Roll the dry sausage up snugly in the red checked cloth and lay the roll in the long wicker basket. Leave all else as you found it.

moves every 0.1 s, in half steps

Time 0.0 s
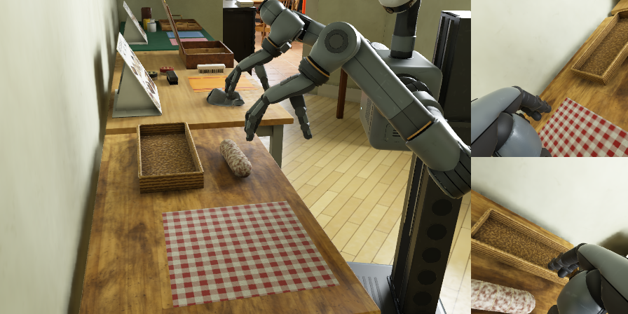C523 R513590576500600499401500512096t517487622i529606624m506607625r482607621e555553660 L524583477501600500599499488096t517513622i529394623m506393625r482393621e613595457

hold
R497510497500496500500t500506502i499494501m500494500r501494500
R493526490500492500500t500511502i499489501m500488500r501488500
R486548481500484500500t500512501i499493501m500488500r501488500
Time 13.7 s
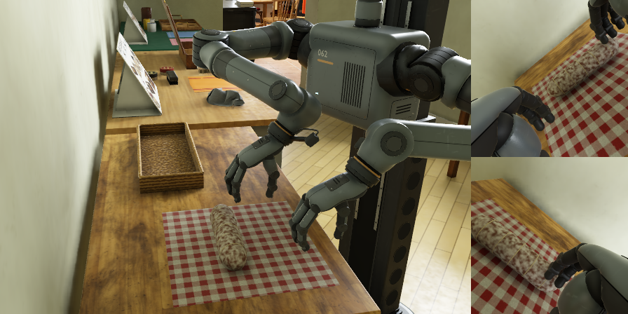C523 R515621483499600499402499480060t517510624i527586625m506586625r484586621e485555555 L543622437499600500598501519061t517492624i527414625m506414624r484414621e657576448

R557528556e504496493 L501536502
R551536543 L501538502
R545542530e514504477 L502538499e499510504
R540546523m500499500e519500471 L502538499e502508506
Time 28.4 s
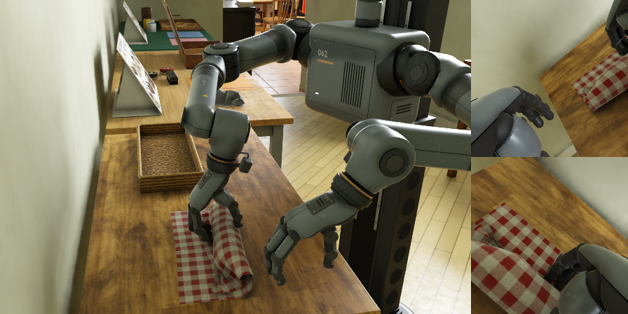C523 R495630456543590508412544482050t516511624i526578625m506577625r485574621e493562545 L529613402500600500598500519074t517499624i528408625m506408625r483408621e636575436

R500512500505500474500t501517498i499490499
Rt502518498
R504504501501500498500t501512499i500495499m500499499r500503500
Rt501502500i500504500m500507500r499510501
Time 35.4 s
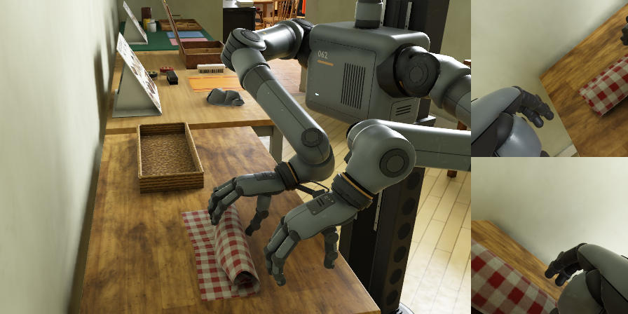C523 R502627457450586490415449483068t517504624i527589625m506589624r484590621e506551532 L529613402500600500598500519074t517499624i528408625m506408625r483408621e636576436

R513506502493500533500e533526478 Le501500502
hold
hold
hold
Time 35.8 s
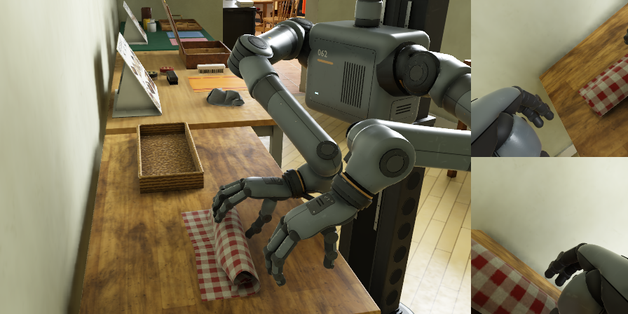C523 R503627458442581488421441485068t517504624i527589625m506589624r484590621e511555530 L529613402500600500598500519074t517499624i528408625m506408625r483408621e636576436

R494510500502500499500t500503500i500497500m500497500r500497500e495514504
R487520498t500508500i499492500m500492500r501492500e492520507
R485520498t500512500i499488500m500488500r501488500
R487514500t500512500i499488500m500488500r501488500
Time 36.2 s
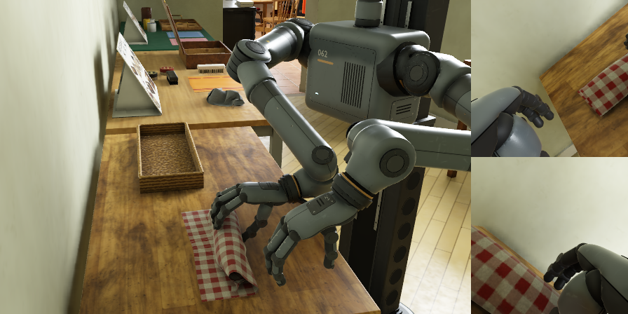C523 R500630457442581489421441484051t517511624i527580625m506580624r484580621e510558530 L529613402500600500598500519074t517499624i528408625m506408625r483408621e636576436

R494510500t500511500i499488500m500488500r501488500
R496506501501500498500t500498500i500499500m500495500r500495500
R494504500503500482500t500502500i500498500m500499500r500497500e484486509
R489502499507500467500t500511499i500494499m500497499r500498500
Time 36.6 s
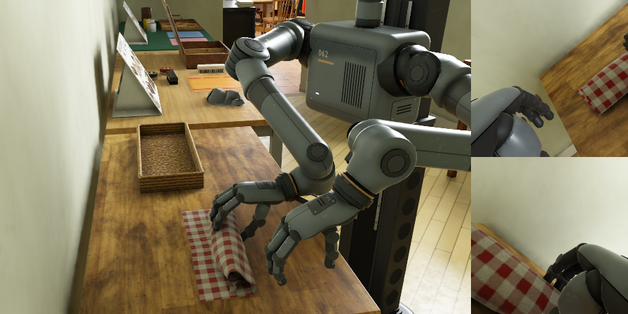C523 R500630457449585490416448484050t517511624i526578625m506577625r485573621e508557531 L530613402500600500598500519074t517499624i528408625m506408625r483408621e636576436

R487502500510500457500t501519497i499489498m500495498
R487502500510500451500t501522497i499487498m500493498
R489504499510500445500r500497500
R489506499511500440500t501521497
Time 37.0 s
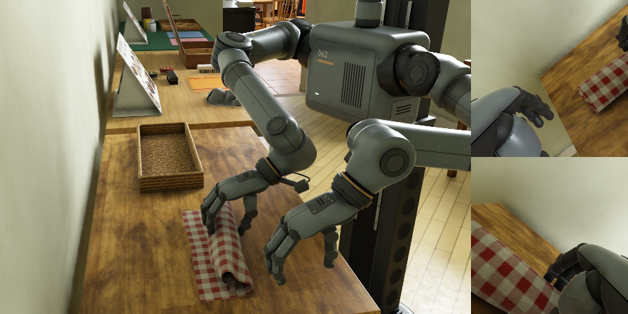C523 R497629457481598497404481481048t517513624i526579625m506577624r485574622e499554538 L529613402500600500598500519074t517499624i528408625m506408625r483408621e636576436

R489510499513500438500t501520497
R489514497512500436500t501517498i499487499m500493499r500496499
R491516498513498438500t501518497i499487498
R491516498513498440500t502520497i499486498m500493499
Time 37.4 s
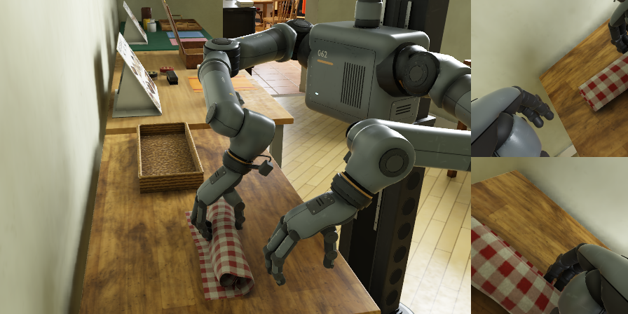C523 R496629457524597505405525481048t516512623i526578625m506576624r485573621e493558545 L529613402500600500598500519074t517499624i528408625m506408625r483408621e636576436

R493516498512500442500t502521497i499486498m500492499
R496516499510500445500m500493499
R498518499508500452500r500497500
R498518501507500460500t502523497
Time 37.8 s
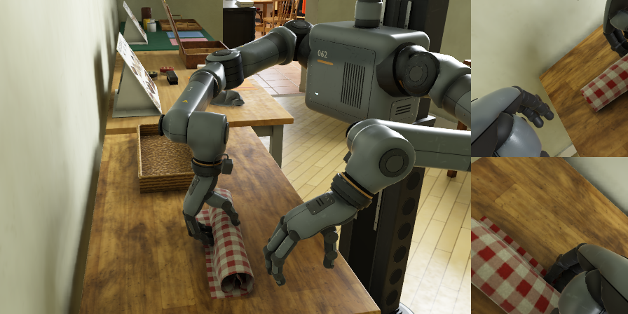C523 R494630456558581512421559484047t516512624i526576624m506574624r485572621e495565544 L529613402500600500598500519074t517499624i528408625m506408625r483408621e636576436

R502514499505500475500r500497500
R504510501
Rt502516498i500494499m500499499r500502500
Rt501503500i500505500m500508500r499511500
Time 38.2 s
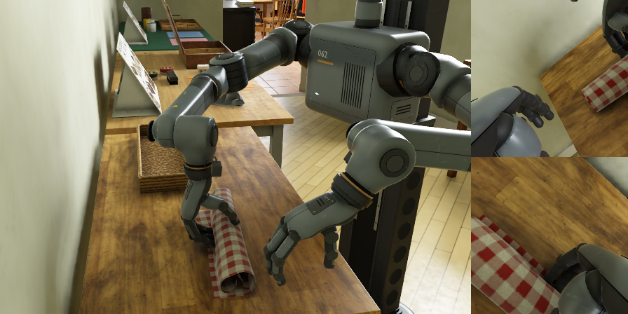C523 R495631456563576513425565485047t516511624i526576624m506575624r485573622e497567542 L529613402500600500598500519074t517499624i528408625m506408625r483408621e636576436

Rt501494500i501512500m500513500r499513500
R502506499t501492500i501513500m500514500r499513500
Rt501492500m500509500r499509499
Rt500496500i500503500m500503500
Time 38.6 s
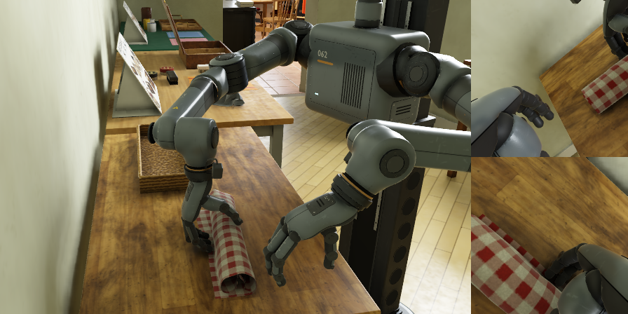C523 R495631456563576513425565485068t517504624i527589624m506589624r484588621e498567541 L529613402500600500598500519074t517499624i528408625m506408625r483408621e636576436

Rt500499500
Rt500501500
R498500501
R498498501
R494490500498500507500
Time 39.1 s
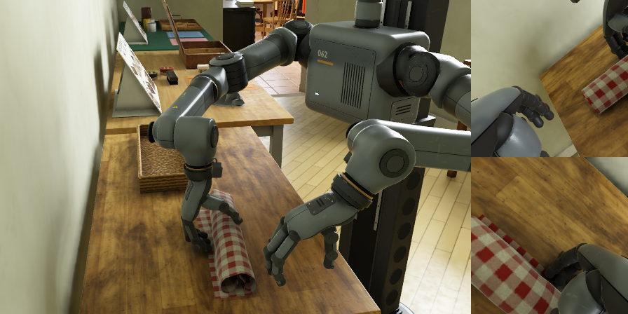C523 R495631456563577513425564485068t517504624i527589625m506589624r484589621e497567541 L529613402500600500598500519074t517499624i528408625m506408625r483408621e636576436

R493482498497500518500
R502480499493500533500
R511482503489500547500
R520486504487500560500e480462518
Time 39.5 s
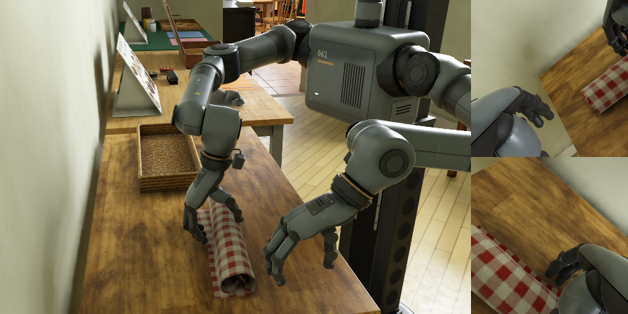C523 R494627456539592508410540482068t517504624i527589625m506589624r484589621e493562545 L529613402500600500598500519074t517499624i528408625m506408625r483408621e636576436

R525488505487498569500
R528490504487498575500
R531496505486500577500
R533500505485500576500
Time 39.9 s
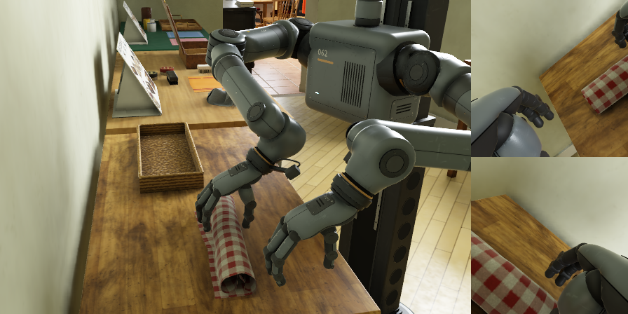C523 R499626457485599497403484481068t517504624i527589625m506589624r484589621e496552542 L529613402500600500598500519074t517499624i528408625m506408625r483408621e636576436

R531506505487500573500
R528508504489500566500
R523508501490498555500e557528460 Le502500499
R513506502493500531500e530528481
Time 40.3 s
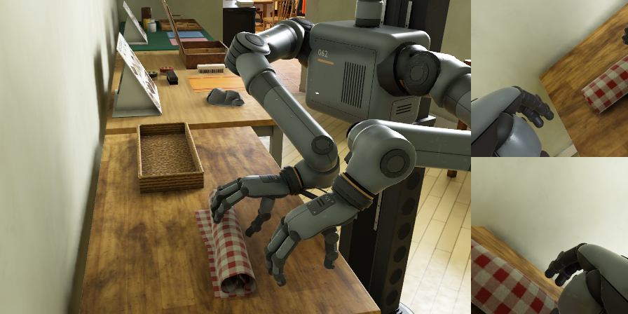C523 R503627458444582489420443483068t517504624i527589625m506589624r484589621e509553531 L529613402500600500598500519074t517499624i528408625m506408625r483408621e636576436

R505504503497500511500
hold
hold
hold
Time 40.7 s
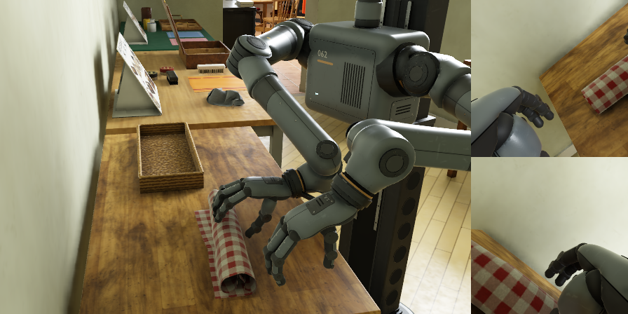C523 R503627458442581488421441484068t517504624i527589625m506589624r484589621e510555530 L529613402500600500598500519074t517499624i528408625m506408625r483408621e636576436

R500502500
R496506499t500506500i499494500m500494500r501494500
R487516498t500511500i499488500m500489500r501488500
R485520498t500512500i499488500m500488500r501488500e492522507
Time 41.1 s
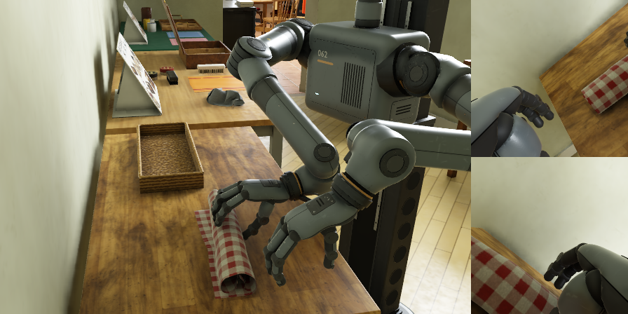C523 R501629457442581489421441484054t517511624i527581625m506581624r484581621e510556530 L529613402500600500598500519074t517499624i528408625m506408625r483408621e636576436

R489518497t500511500i499488500m500488500r501488500
R491512498t500510500i500495500m500495500r500495500
Rt500498500i500499500m500495500r500495500
R494508500502500491500t500506499i500496499m500497499
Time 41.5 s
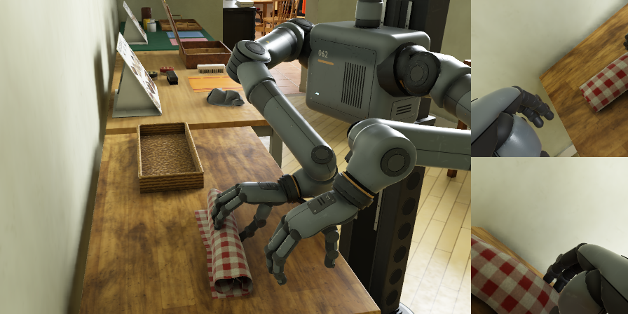C523 R500630457442581489421441484048t517512624i526579625m506577625r485574621e509558531 L530613402500600500598500519074t517499624i528408625m506408625r483408621e636576436

R489506499505500475500t500502500i500498500m500499500r500498500e476484516
R487506500509500460500t501510499i500494499m500497499r500497500e462480526
R487506500510502451500t501518498i499490499m500494499r500498500
R487506498511500447500t501521497i499487499m500493499r500497499
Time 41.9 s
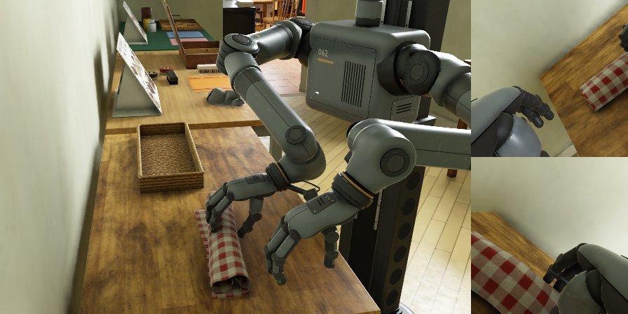C523 R499629457467594494407467482045t517516623i526578624m506576624r485573621e502555535 L529613402500600500598500519074t517499624i528408625m506408625r483408621e636575436

R485508498512500442500t501514498i499490499m500494499
R485512498513500440500t500507499i499492499m500495499r500499500
R487518500513500438500t500503500i499493500m500495500
R492522500514500435500
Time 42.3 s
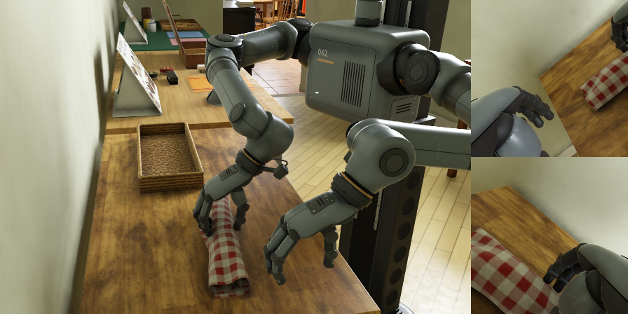C523 R496628457507600502402508481045t516516623i526578625m506577625r485573621e494556543 L529613402500600500598500519074t517499624i528408625m506408625r483408621e636575436

R494524500514500435500
R493522498511500438500t501507499
R493520498510500443500
R496520499510498449500r500499500
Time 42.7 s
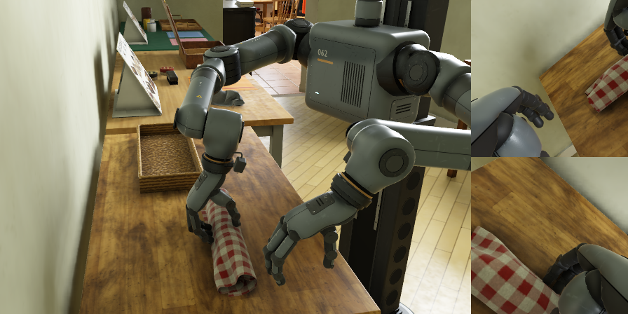C523 R494630456547588509414548483046t516512623i526576625m506575625r485572621e493563545 L529613402500600500598500519074t517499624i528408625m506408625r483408621e636575436

R498520501509498453500
R502518499507500467500r500499500
R504514499503500482500
Rt502510500i500498500m500499500r500501500
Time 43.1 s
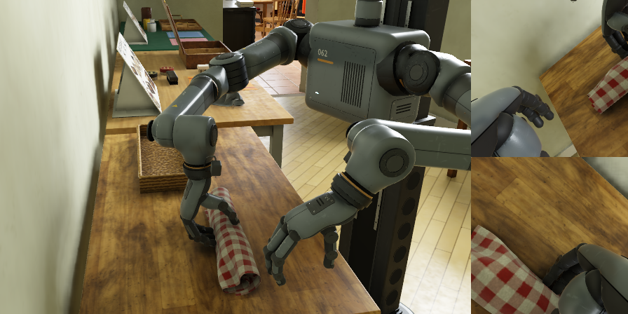C523 R494630456563576513425565485047t515511623i526575625m506574625r485571621e498567541 L529613402500600500598500519074t517499624i528408625m506408625r483408621e636575436

R504508501t502503500i500505500m500505500r499508500
Rt501496500i501512500m500513500r499514500
Rt501494500i501514500m500514500r499514500
Rt501494500r499510500
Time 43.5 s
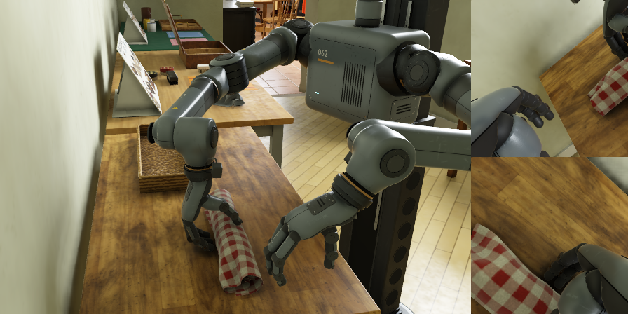C523 R495631456564576513426565485064t516506623i527587625m506587625r484586621e498567541 L529613402500600500598500519074t517499624i528408625m506408625r483408621e636575436

hold
Rt500499500i500501500
Rr500501500
hold
R498498501t500501500
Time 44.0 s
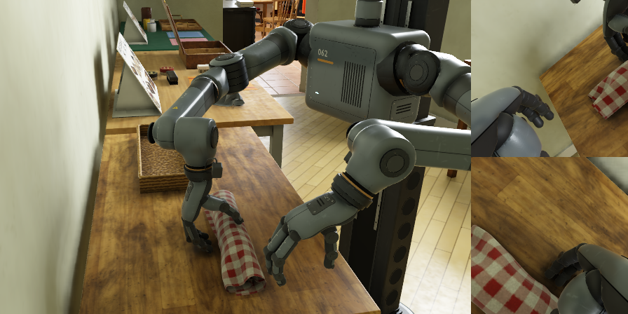C523 R495631456564576513425565485069t517503623i527589625m506589625r484589621e498567541 L529613402500600500598500519074t517499624i528408625m506408625r483408621e636575436

R496494499499500504500
R491486498497500511500
R496482499495500525500
R505482503493500540500
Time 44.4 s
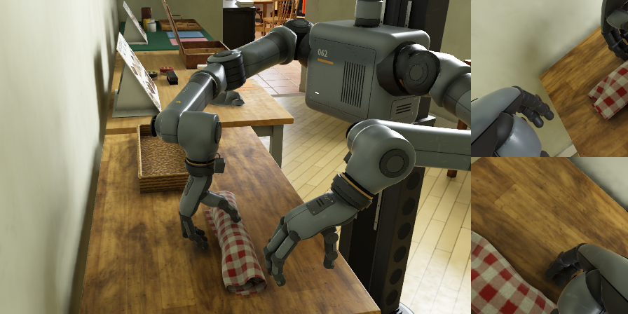C523 R493629456556582511420557484068t517504623i527589625m506589625r484589621e495565543 L529613402500600500598500519074t517499624i528408625m506408625r483408621e636575436

R516482504490500555500e475468522
R522486504486500565500
R528490504486500571500
R531494505486500577500
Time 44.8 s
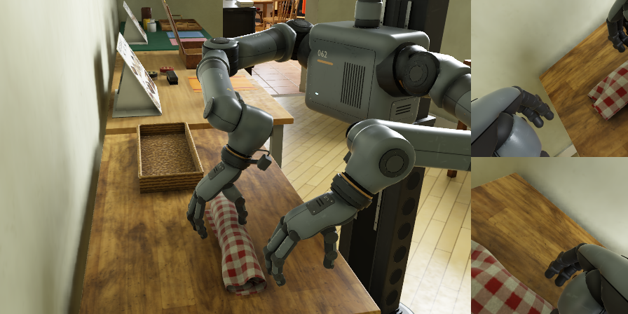C523 R496626456514599502403514481068t517504623i527589625m506589625r484589621e492557545 L529613402500600500598500519074t517499624i528408625m506408625r483408621e636576436

R533498507486500577500
R533502505487500575500
R528508504487500569500
R524512503489498562500t500502501
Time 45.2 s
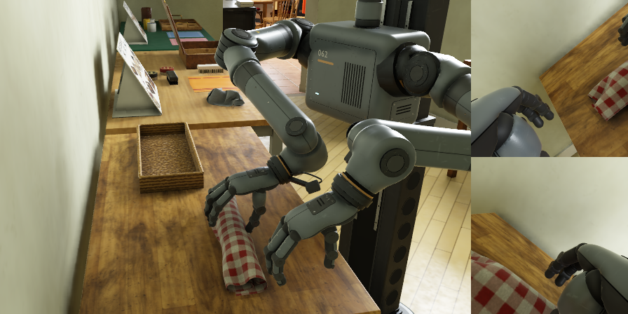C523 R501626457460592492410460482069t517503623i527589625m506589625r484589621e504552534 L529613402500600500598500519074t517499624i528408625m506408625r483408621e636576436

R518508503493500546500
R507506502496500522500
hold
hold
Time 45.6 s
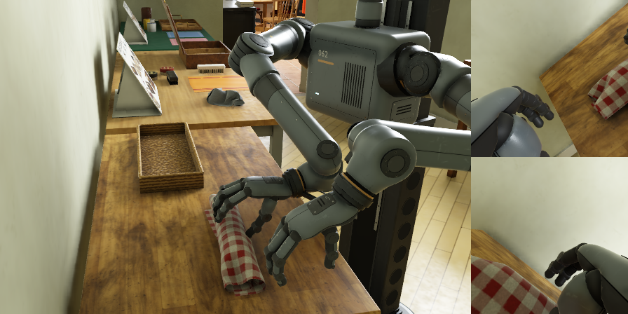C523 R503627458443581488420442484068t517504624i527589625m506589625r484589621e511553530 L529613402500600500598500519074t517499624i528408625m506408625r483408621e636576436

Rt500501500
hold
Ri500498500m500498500r500498500e498510501
R498512501t500505500i499493500m500492500r501493500e495516504
